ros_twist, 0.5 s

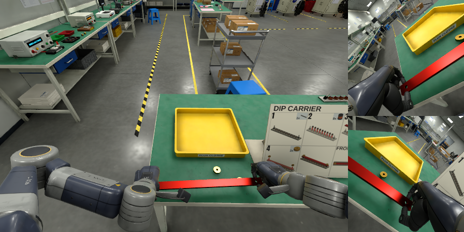R 349 -300 63, 0 0 -100, 100 5 0, 11, tips 18 30 107, 18 67 108, 6 45 63, -10 43 56, -22 41 51. L 336 66 63, 3 1 -100, -100 -5 -3, 12, tips 17 -28 107, 18 -64 108, 6 -45 63, -10 -43 56, -22 -42 51. Base. Head 0 43. Camera 116 -1 613, 73 0 -68, 0 -100 0

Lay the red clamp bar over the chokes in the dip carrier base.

right_twist: {linear: {x: -0.002, y: 0.074, z: 0.047}, angular: {x: 0.00, y: -0.01, z: -0.03}}
right_gripper: {position: 0.000}
right_thumb: {thumb_x: 0.000, thumb_y: 0.000, thumb_z: 0.000}
right_index: {index_x: 0.000, index_y: 0.000, index_z: 0.000}
right_middle: {middle_x: 0.000, middle_y: 0.000, middle_z: 0.000}
right_ring: {ring_x: 0.000, ring_y: 0.000, ring_z: 0.000}
right_little: {little_x: 0.000, little_y: 0.000, little_z: 0.000}
left_twist: {linear: {x: 0.008, y: 0.076, z: 0.047}, angular: {x: 0.00, y: 0.00, z: -0.03}}
left_gripper: {position: 0.000}
left_thumb: {thumb_x: 0.000, thumb_y: 0.000, thumb_z: 0.000}
left_index: {index_x: 0.000, index_y: 0.000, index_z: 0.000}
left_middle: {middle_x: 0.000, middle_y: 0.000, middle_z: 0.000}
left_ring: {ring_x: 0.000, ring_y: 0.000, ring_z: 0.000}
left_little: {little_x: 0.000, little_y: 0.000, little_z: 0.000}
cmd_vel: {linear: {x: 0.000, y: 0.000}, angular: {z: 0.000}}
head: {pan: 0.00, tilt: 0.00}
